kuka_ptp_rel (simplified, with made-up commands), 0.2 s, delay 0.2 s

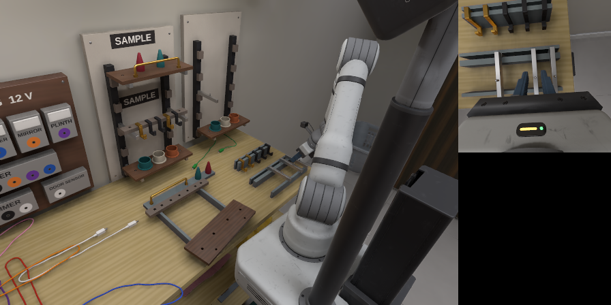R joints 62 33 122 69 30 -130, 374 -379 86, 50 4 -87, 8 -100 0, 26. Torso joints 537. Base. Camera -169 586 793, 59 -59 -55, -67 -74 8

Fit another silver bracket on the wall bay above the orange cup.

PTP_REL {A1 -0.01, A2 2.02, A3 -0.06, A4 3.37, A5 -0.65, A6 -3.85}
